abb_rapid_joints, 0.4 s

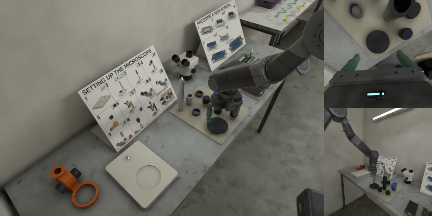R joints 32 49 82 0 50 23, 473 -341 879, -1 0 -100, -82 -57 0, 110. Torso joints 472. Base. Camera 486 311 1564, 26 -65 -72, -94 -34 -3
MoveAbsJ [32.5,48.5,81.9,-0.1,49.8,22.9], vmax, fine, tool0;
g_MoveTo 110.0;
Set_torso [472.4];
Set_base [0.0,0.0,0.0];

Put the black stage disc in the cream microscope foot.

MoveAbsJ [33.3,52.5,79.0,-0.3,48.6,26.7], vmax, fine, tool0;
